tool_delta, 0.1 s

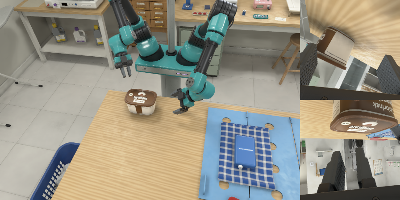R -190 839 1025, 24 63 -74, 93 7 36, 20. L 67 938 881, -72 67 19, 5 32 -95, 94. Camera 1015, -5 71 70, 100 7 0

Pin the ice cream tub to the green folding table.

R509520513511492483500 L494496509502497459500
